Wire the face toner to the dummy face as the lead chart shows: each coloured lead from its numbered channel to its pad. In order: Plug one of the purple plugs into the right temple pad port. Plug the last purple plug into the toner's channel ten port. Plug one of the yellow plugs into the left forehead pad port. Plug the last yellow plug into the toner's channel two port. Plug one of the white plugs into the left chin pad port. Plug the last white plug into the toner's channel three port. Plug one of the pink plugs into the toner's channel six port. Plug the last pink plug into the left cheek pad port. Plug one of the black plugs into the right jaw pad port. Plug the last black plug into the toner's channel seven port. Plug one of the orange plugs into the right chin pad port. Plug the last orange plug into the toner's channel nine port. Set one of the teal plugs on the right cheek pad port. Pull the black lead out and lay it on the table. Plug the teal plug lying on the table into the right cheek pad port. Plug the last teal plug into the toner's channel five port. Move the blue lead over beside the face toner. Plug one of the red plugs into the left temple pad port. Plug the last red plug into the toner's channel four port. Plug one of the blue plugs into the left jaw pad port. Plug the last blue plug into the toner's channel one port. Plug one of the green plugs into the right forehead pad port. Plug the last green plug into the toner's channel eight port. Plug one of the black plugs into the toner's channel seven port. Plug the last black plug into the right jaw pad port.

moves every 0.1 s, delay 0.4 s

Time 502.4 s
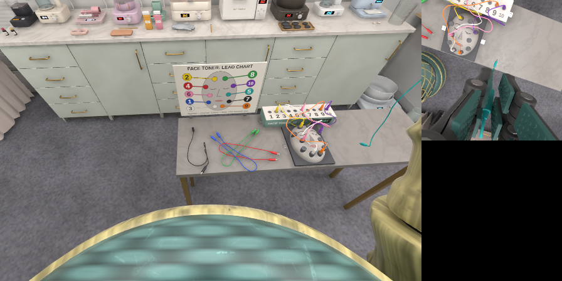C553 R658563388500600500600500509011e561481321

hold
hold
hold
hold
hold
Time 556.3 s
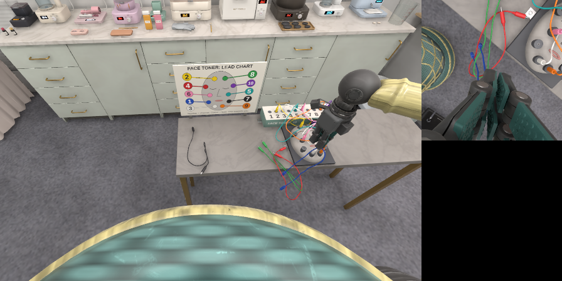C553 R593639349499600501591500542003e678566264

R505479502
R505480502
R504481502
R504483501
R503487501
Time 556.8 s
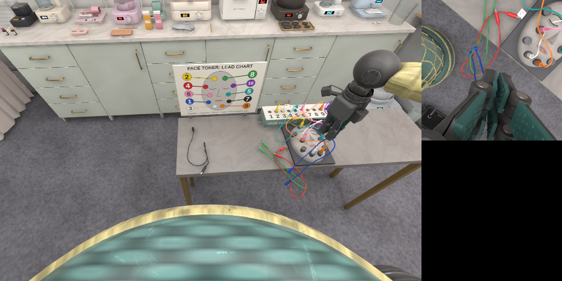C553 R596629349499600501591500542003e678565262

R501492500
hold
hold
hold
hold
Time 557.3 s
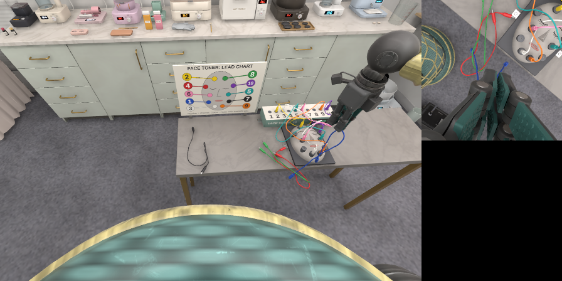C553 R598619350499600501591500542003e678564260

hold
hold
hold
hold
hold
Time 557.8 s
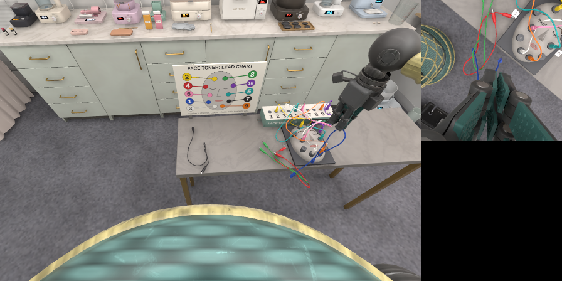C553 R598619350500600500591500542003e678563260

hold
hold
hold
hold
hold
